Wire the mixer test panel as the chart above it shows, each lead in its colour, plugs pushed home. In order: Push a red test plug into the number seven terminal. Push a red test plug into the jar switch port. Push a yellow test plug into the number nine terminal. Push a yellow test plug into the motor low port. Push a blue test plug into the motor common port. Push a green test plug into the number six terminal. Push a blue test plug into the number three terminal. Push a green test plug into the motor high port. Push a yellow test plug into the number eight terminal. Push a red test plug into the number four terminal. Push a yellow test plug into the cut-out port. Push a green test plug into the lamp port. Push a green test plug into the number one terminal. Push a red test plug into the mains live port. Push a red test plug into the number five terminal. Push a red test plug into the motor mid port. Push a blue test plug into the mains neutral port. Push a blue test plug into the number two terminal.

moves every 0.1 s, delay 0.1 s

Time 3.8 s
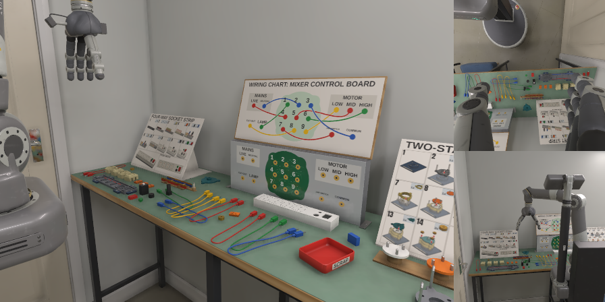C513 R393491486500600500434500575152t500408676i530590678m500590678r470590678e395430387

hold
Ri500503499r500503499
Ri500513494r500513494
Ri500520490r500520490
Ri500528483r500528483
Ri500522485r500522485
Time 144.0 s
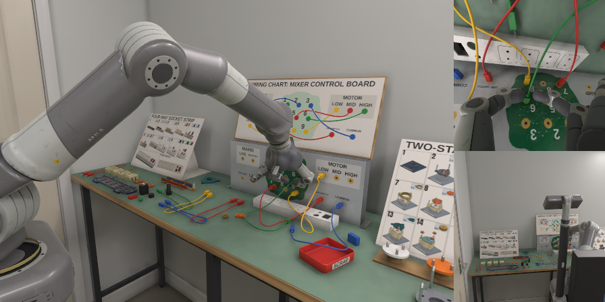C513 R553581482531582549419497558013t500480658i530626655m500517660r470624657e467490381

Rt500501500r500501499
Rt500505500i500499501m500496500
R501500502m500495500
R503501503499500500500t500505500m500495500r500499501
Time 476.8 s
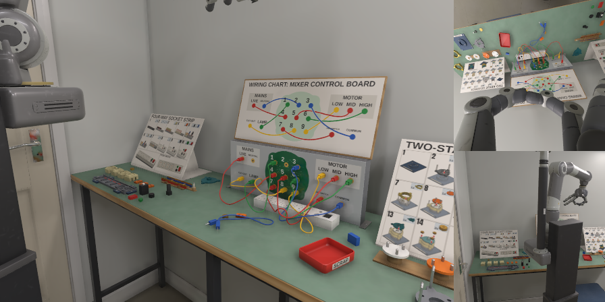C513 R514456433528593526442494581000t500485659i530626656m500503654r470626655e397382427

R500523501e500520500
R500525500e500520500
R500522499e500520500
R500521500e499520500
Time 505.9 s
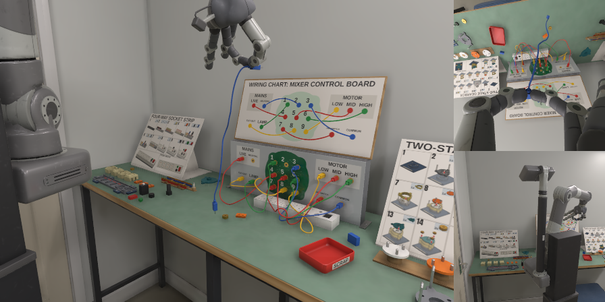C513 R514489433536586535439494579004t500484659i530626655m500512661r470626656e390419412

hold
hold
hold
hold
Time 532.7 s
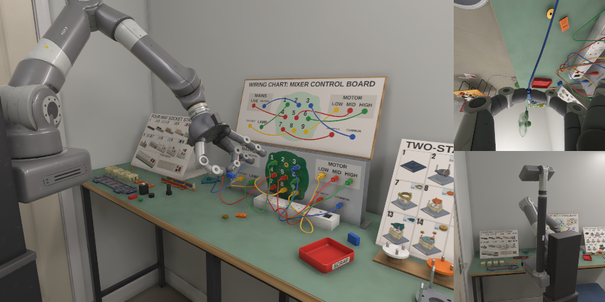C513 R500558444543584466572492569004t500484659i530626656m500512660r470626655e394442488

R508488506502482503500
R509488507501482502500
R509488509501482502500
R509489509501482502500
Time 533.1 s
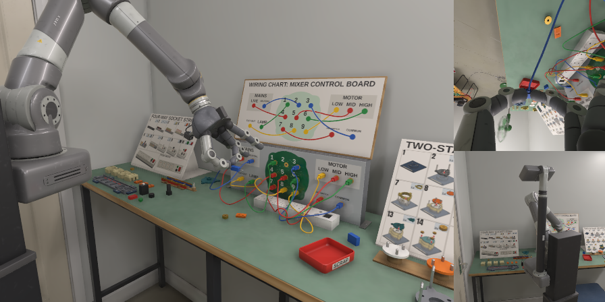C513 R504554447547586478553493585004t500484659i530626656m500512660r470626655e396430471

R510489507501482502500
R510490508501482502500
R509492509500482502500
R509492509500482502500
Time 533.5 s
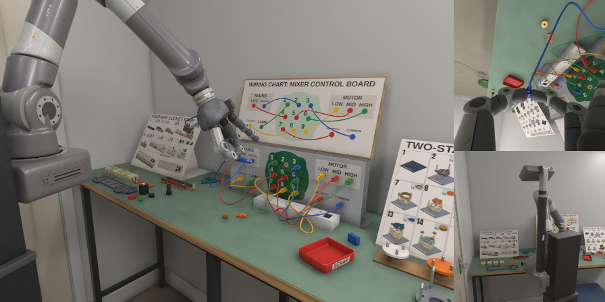C513 R508549451548588494524494597004t500484659i530626656m500512660r470626655e400424455

R510493510500482501500
R510494510500482501500
R511495510500482501500
R511496511500482500500
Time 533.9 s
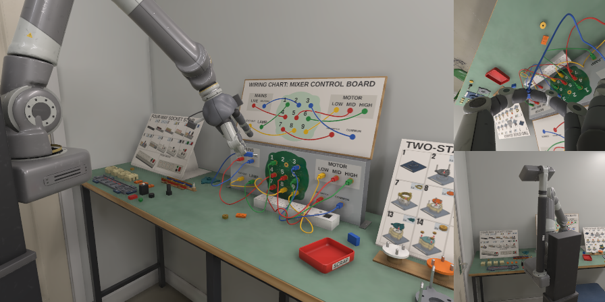C513 R512547456546588505500495600004t500484659i530626656m500512660r470626655e405423445

R511498511500482499500
R511500511500482499500
R512501512500481499500e516504494
R513503513500481499500
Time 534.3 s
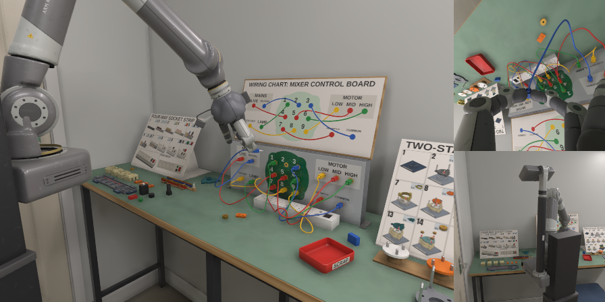C513 R517546461544588516472496596004t500484659i530626656m500512660r470626655e411424441

R514505515500482499500
R515508515501482498500
R516512516501481497500
R517516517501482497500
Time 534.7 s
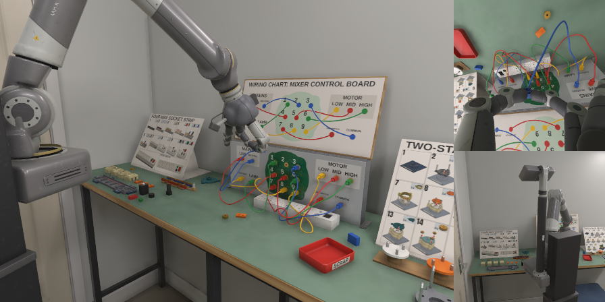C513 R525550469539587530443498582004t500484659i530626656m500512660r470626655e422427439

R517518517502485497500e532515487
R517519516502487498500e531516483
R517520516502489498500e532518479
R519525520502492498500e535523479
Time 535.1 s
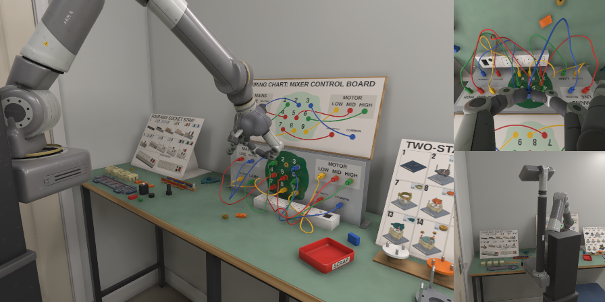C513 R532559477534585539427498568004t500484659i530626656m500512660r470626655e436435433

R521527523501495498500e535526485
R519521521501497499500e528522493
R515511517e518516499
R508504509e508508501
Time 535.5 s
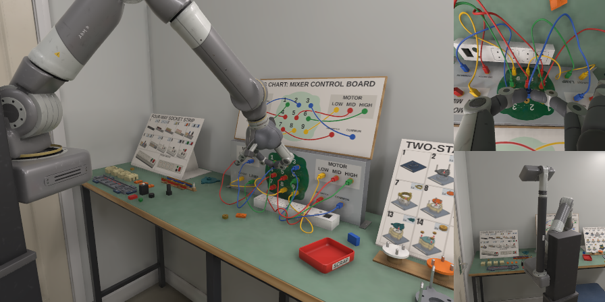C513 R541567486533584542423498564004t500484659i530626656m500512660r470626655e448444430

R502501503e502502500
Re500500499
hold
hold
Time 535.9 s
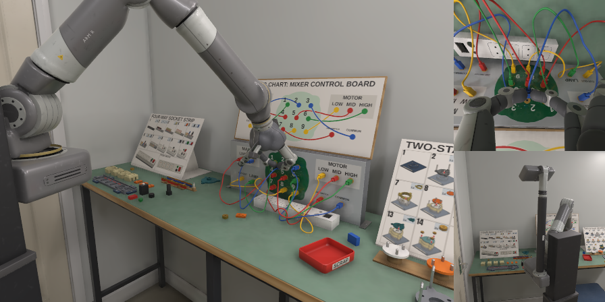C513 R541568486533584542423498564004t500484659i530626656m500512660r470626655e448445430

R501500501
R503499502e503502497
R504499503e503503496
R503500503e503503498
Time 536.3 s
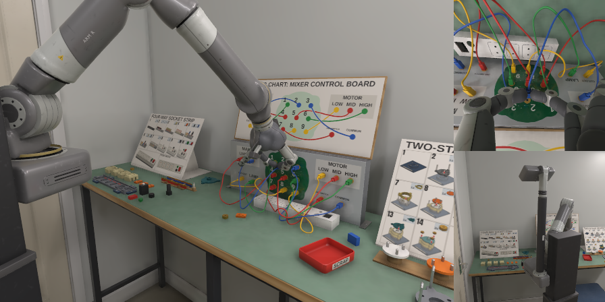C513 R542567487534584542423498564004t500484659i530626656m500512660r470626655e449446429

R502500504e503502499
R503500503e503502499
R503500503e502503499
R503500502e502502498
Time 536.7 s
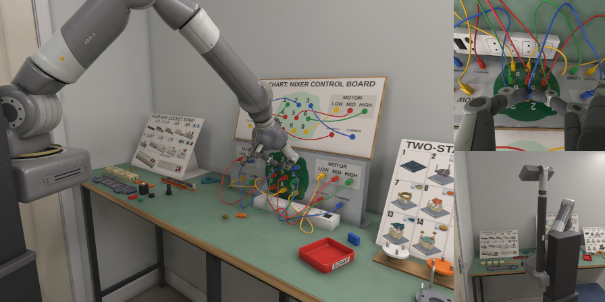C513 R544567489534584542423498564004t500484659i530626656m500512660r470626655e451447428

hold
R500500501
hold
hold
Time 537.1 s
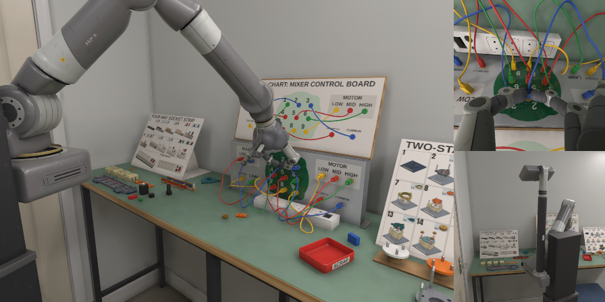C513 R544567489534584542423498564004t500484659i530626656m500512660r470626655e451447428

R503501504
R506501507
R508501509
R508501509
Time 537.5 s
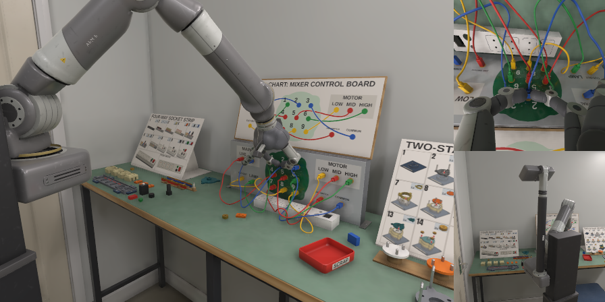C513 R545568490533584542423498564004t500484659i530626656m500512660r470626655e452448430

R507502508500500499500
R505502506
Ri500501499
hold
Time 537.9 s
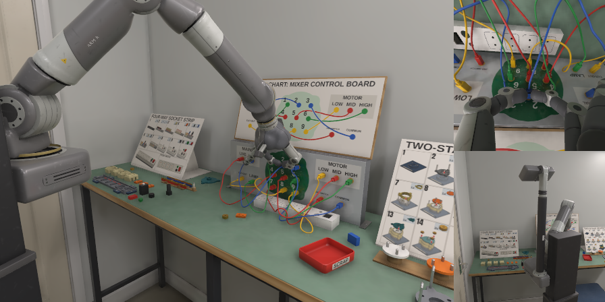C513 R546568491534584542424499564004t500485658i530626655m500512660r470626655e452448430

Rt500511494m500483490
R502500502t500504498m500494497
R500499500t500499500i500499500m500501500
R499499499t500498500m500502500
R498497498t500496500m500504500
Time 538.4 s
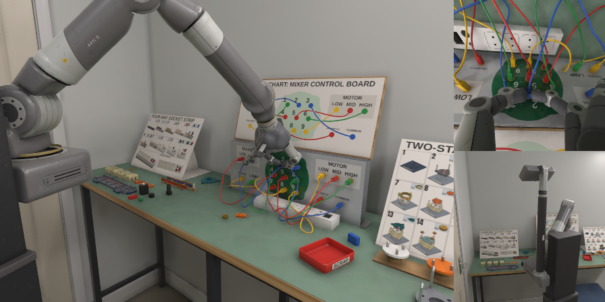C513 R546567491534584542423499564005t500484658i530623659m500513660r470626655e452448430

R496490494t500495500i500503497m500505500
R493482490501500500500i500504496m500505500r500499501
R487474485503501499500i500505496e483484478
R483469481504501499500e478482468
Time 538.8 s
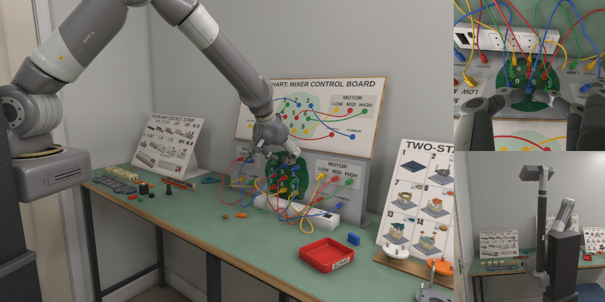C513 R541558486535582544424498565016t500480658i530623659m500518660r470625656e447443424

R484466480505502499500e476483467
R486467483506502499500i500501499e476485469
R489472489505502499500e480489475
R493480492504501500500
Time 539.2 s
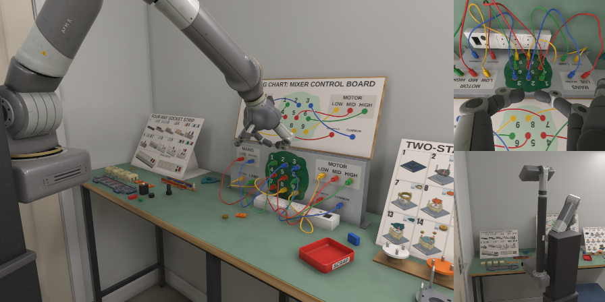C513 R536545479539578549426495567016t500479658i530625657m500519660r470625656e436436411

R496490496
R499497499501500500500
hold
hold
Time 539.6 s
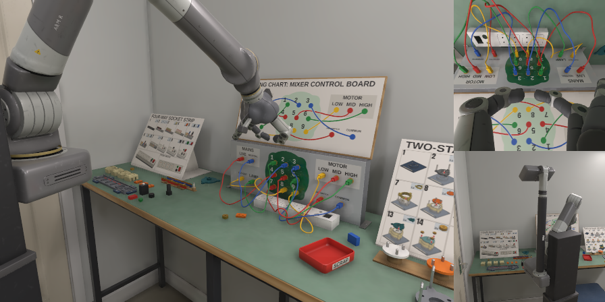C513 R535543479539578550426494567016t500479658i530625657m500519660r470625656e434435409

R495496495499500501500t500496500m500504500
R488491489498501502500t500488500m500512500
R480487483496501504500t500482505m500520507
R475484479495502505500t500480513m500523517
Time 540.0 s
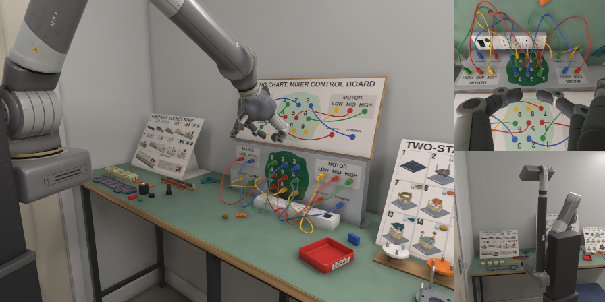C513 R530540474537580547427493568036t500470659i530625657m500529662r470625656e428431411

R473483476495502505500t500478516m500517514
R471483475494502506500m500511509
R471485476494501506500m500506503
R473486479495501506500t500497502
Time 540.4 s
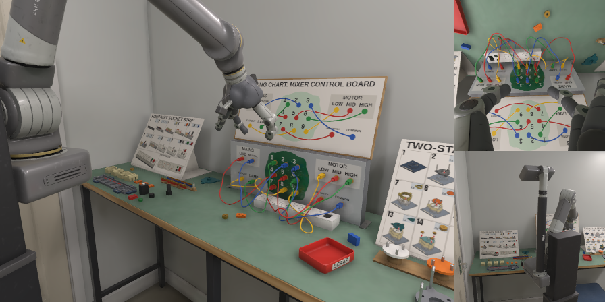C513 R516532462531587538430494571079t500447676i530625657m500549678r470625656e413423416

R479490483496501505500
R486493488497501504500t500501499
R492497494
hold
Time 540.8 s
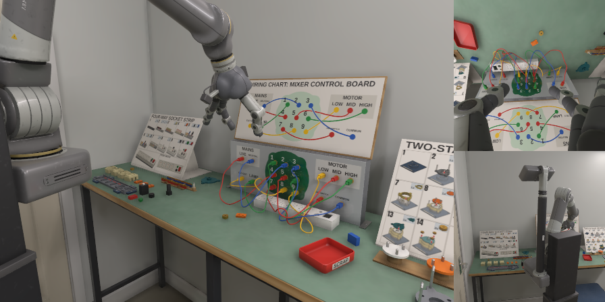C513 R511529458528589535431493572079t500448675i530625657m500550678r470625656e405421419

R500500500
hold
hold
hold
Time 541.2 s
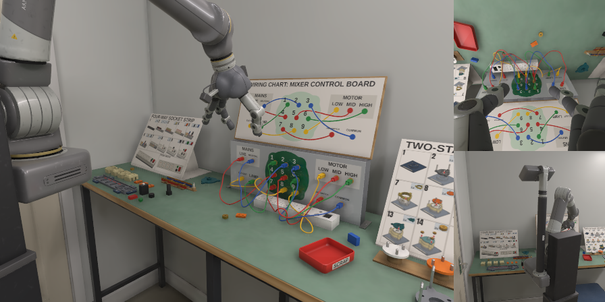C513 R511529458528590535431493572079t500448675i530625657m500550678r470625656e406421419

hold
hold
hold
hold
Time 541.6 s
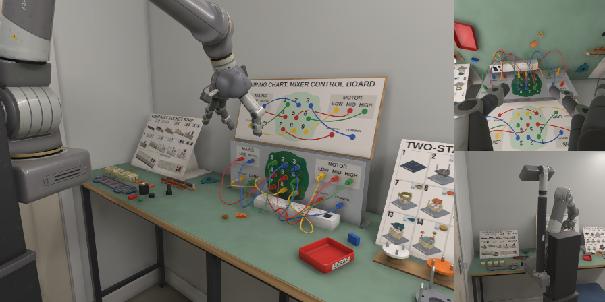C513 R511529458528590535431493572079t500448675i530625657m500550678r470625656e406421418

hold
hold
hold
hold
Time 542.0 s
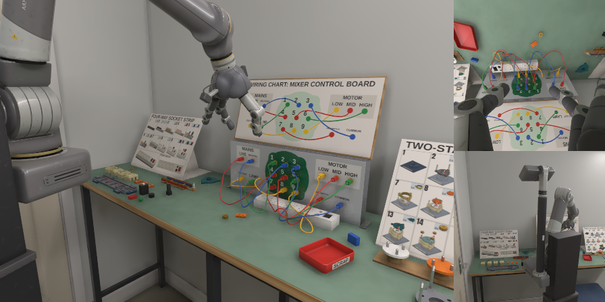C513 R511529458528590535431493572079t500448675i530625657m500550678r470625656e406421418

done
